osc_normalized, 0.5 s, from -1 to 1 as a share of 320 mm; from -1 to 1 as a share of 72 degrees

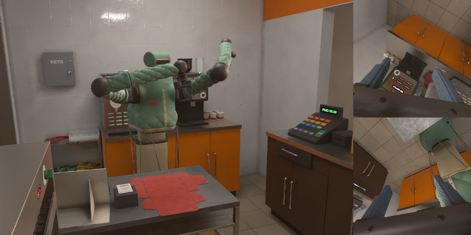R 507 93 534, -31 23 -92, -37 -92 -11, 80. L 100 603 715, -50 25 -83, 9 -93 -34, 80. Base. Camera 2336 -551 775, -93 30 -19, 31 95 -2

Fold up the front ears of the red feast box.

[-0.063, 0.062, -0.005, 0.068, 0.331, -0.314, -0.45, 0.215, -0.202, 0.239, 0.298, 0.378, 0.072, -0.45, 0.000, 0.000, 0.000]
